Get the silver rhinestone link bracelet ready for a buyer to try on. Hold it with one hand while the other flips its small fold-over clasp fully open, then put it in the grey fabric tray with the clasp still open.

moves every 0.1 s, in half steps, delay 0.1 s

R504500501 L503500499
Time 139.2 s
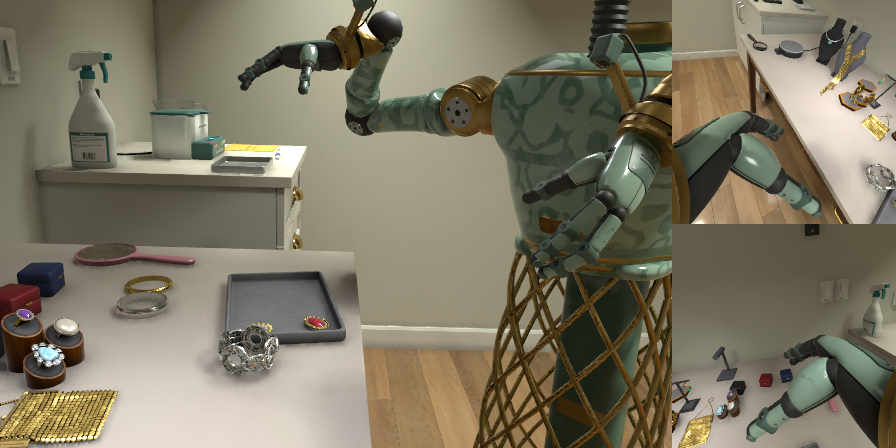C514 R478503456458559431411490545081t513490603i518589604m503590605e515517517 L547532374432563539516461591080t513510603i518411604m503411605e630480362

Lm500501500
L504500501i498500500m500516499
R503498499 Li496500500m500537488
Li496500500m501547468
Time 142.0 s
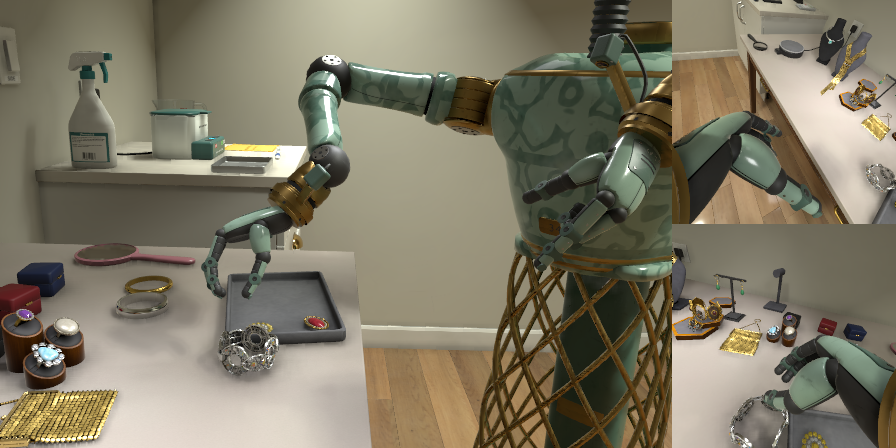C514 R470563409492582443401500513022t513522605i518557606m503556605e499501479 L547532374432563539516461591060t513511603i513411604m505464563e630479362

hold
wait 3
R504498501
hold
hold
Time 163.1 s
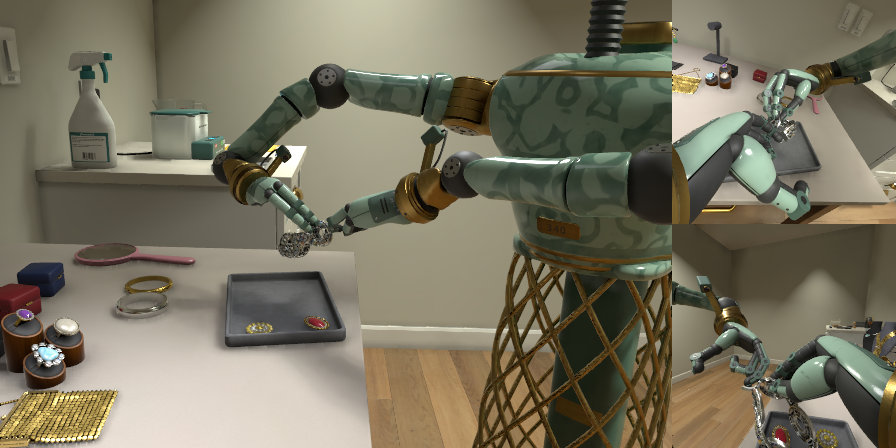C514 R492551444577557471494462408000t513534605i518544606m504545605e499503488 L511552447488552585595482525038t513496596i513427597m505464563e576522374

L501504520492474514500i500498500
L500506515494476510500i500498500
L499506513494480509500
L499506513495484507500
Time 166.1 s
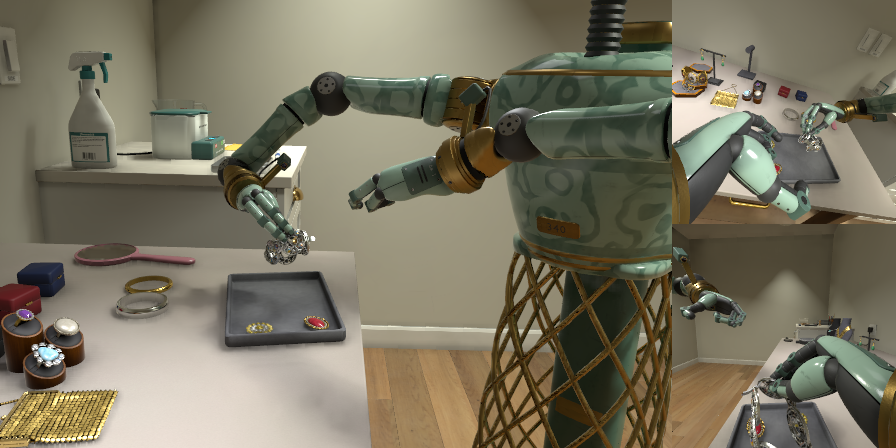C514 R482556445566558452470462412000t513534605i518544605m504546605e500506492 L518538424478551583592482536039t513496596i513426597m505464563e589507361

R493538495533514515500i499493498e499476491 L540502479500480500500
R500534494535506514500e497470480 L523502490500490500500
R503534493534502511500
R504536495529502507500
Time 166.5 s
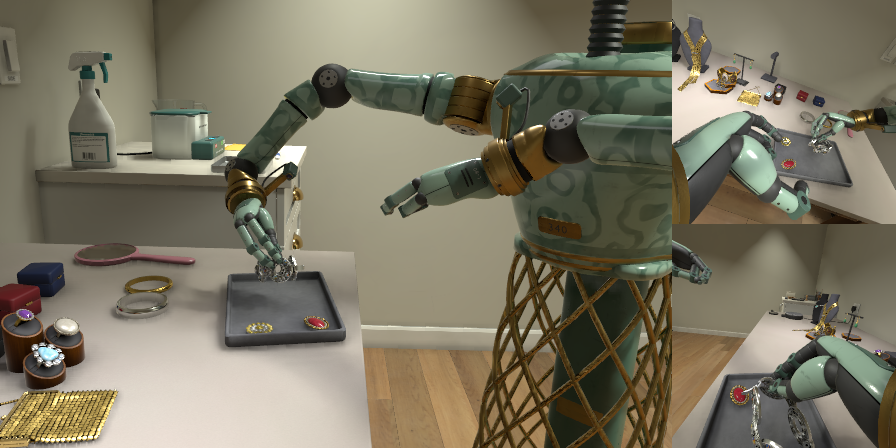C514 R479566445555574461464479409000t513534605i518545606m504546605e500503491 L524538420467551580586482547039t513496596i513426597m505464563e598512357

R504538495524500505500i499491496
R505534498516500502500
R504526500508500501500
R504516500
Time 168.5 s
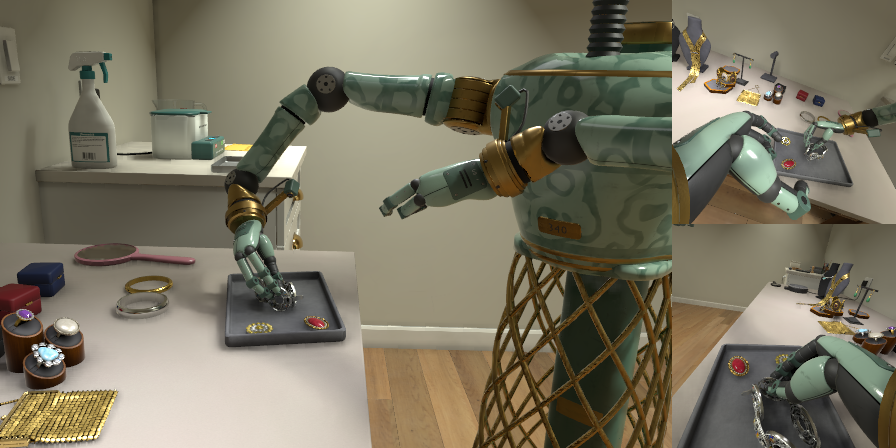C514 R479576444553580474464493407003t514531605i518547606m504547605e499505486 L524538420468551580586482547039t513496596i513426597m505464563e598512357

Rt499495499
Ri499504499
Ri499501500 L504500501
hold
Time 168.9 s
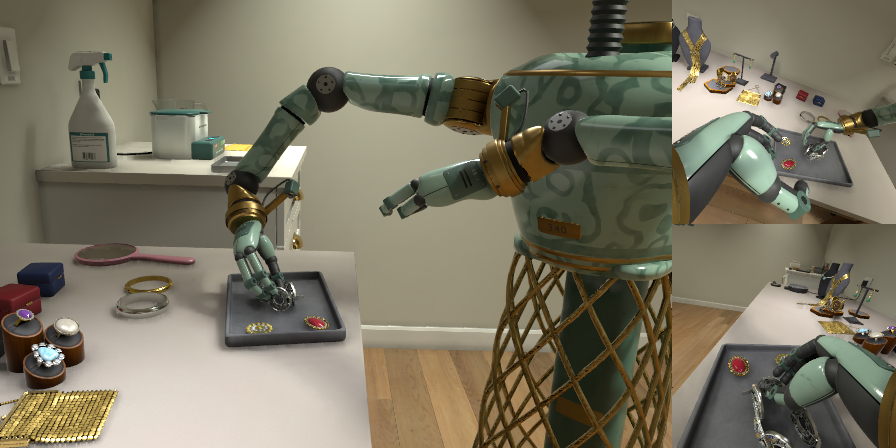C514 R479576444553580474464493407014t513526604i518553605m504552605e499505486 L524538420468551580586482547039t513496596i513426597m505464563e598512357

hold
R503494499
R501484498
R500470500
R499450504
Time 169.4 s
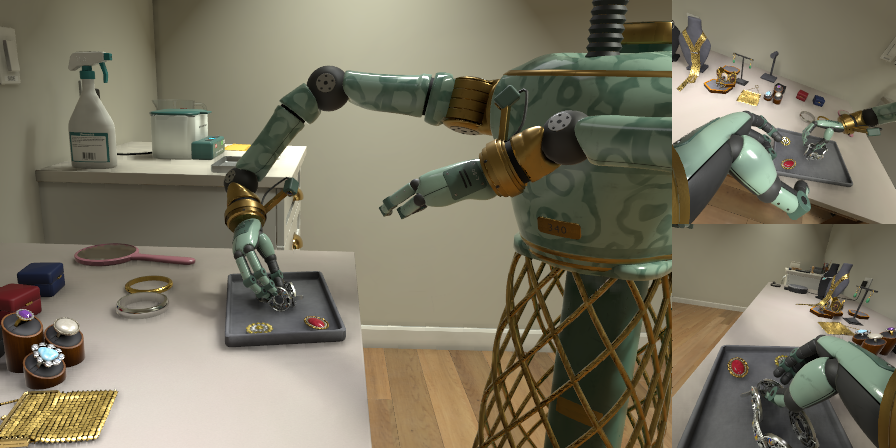C514 R479575444553580474464493407014t513526604i517553605m504553605e499504486 L524538420468551580586482547039t513496596i513426597m505464563e598512357

R501430509
R514416514
R533412520e529428524
R547426523
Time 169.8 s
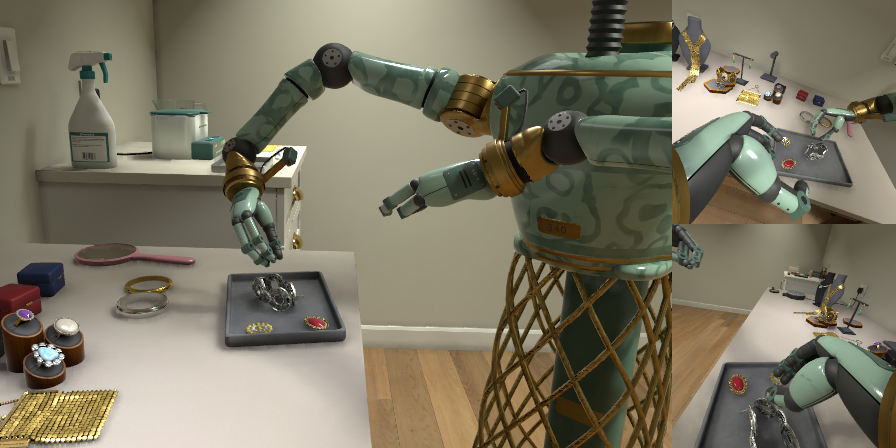C514 R479561445553581474464493407014t513526604i517553605m504553605e502493490 L524538420468551580587482547039t513496596i513426597m505464563e598512357

R555448524
R547470518
R525488508
hold
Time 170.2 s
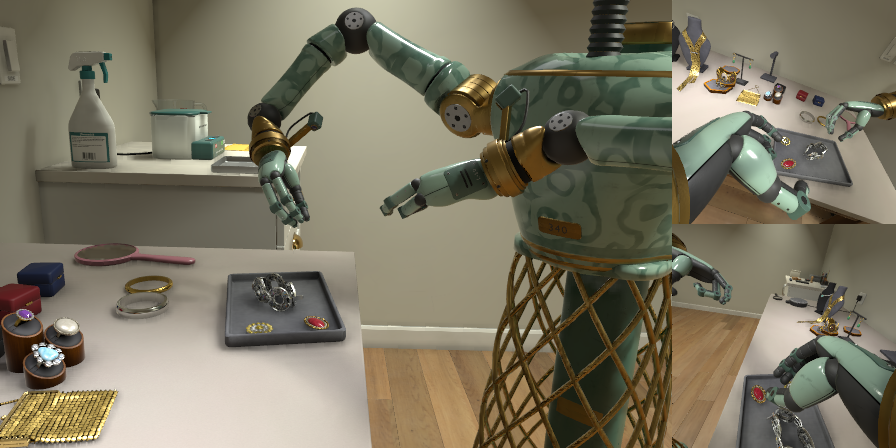C514 R489549450553581473464493407014t513526604i517553605m504553605e510480496 L524538420468551580587482547039t513496596i513426597m505464563e598512357

hold
hold
hold
hold
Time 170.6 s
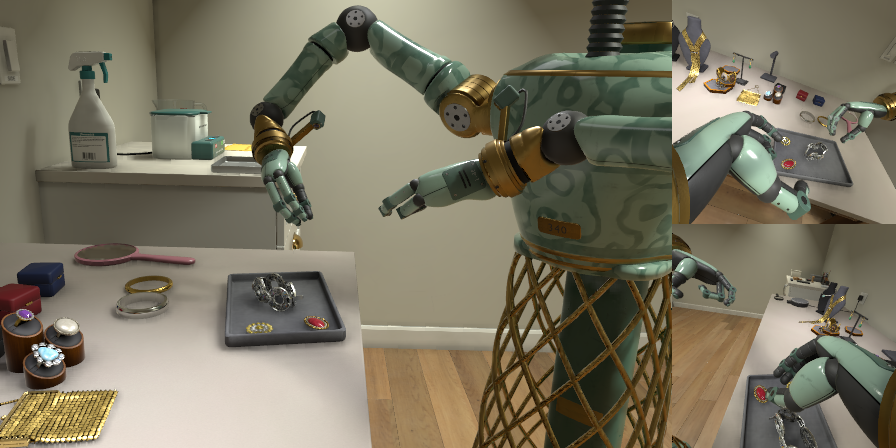C514 R489549450553580474464493407014t513526604i517553605m504553605e510480496 L524538420468551580586482547039t513496596i513426597m505464563e598512357

hold
hold
hold
hold
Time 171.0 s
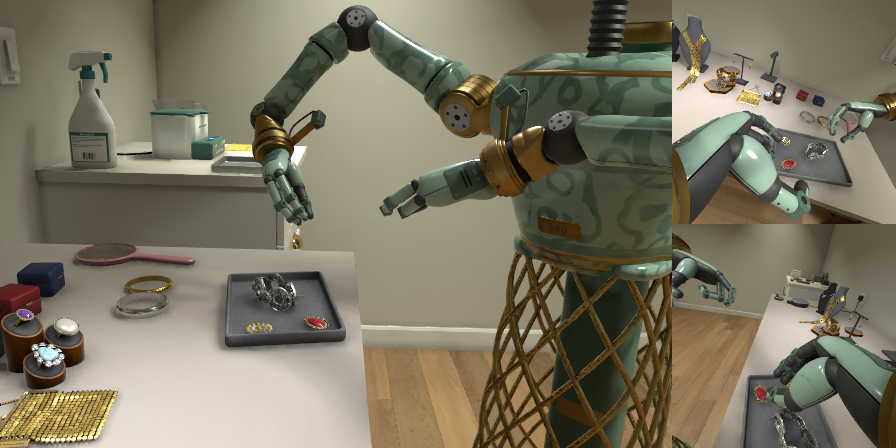C514 R489549450553580474464493407014t513526604i517553605m504553605e510480496 L524538420468551580586482547039t513496596i513426597m505464563e598512357

hold
hold
hold
hold
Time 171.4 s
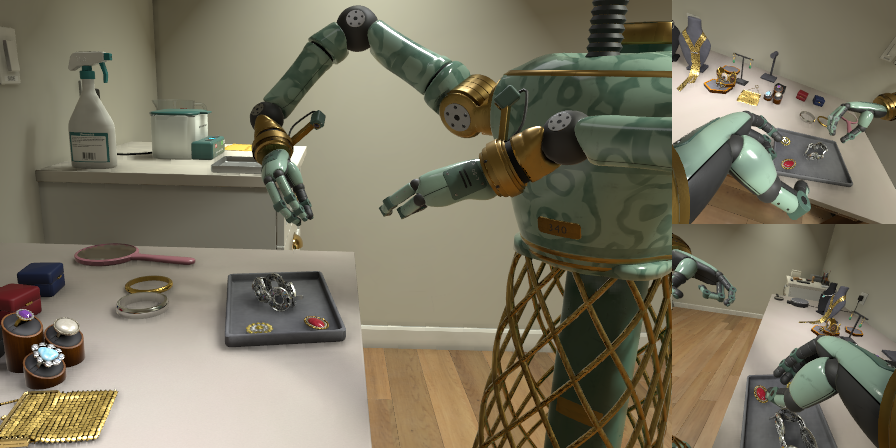C514 R489549450553580474464493407014t513526604i517553605m504553605e510480496 L524538420468551580586482547039t513496596i513426597m505464563e598512357

hold
hold
hold
hold
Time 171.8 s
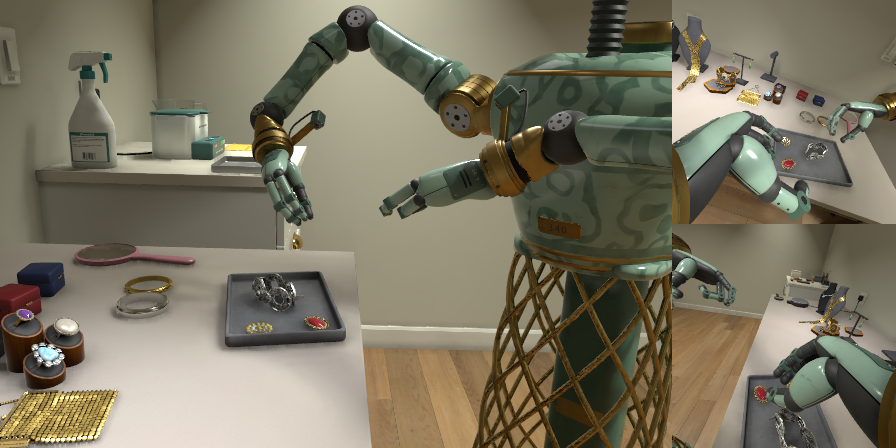C514 R489549450553580474464493407014t513526604i517553605m504553605e510480496 L524538420468551580586482547039t513496596i513426597m505464563e598512357

done
